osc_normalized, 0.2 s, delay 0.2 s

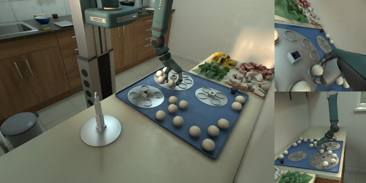R 499 -34 34, 0 -10 -99, 100 4 0, 33, tips 15 21 124, 21 70 125, 4 69 125. Base. Camera 701 -770 494, -40 70 -59, 85 52 3

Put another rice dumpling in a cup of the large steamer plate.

[0.000, 0.000, -0.005, 0.000, 0.000, 0.000, 0.15, 0.000, -0.032, 0.001, 0.000, 0.028, 0.001, 0.000, 0.029, -0.007, 0.000, 0.000, 0.000]
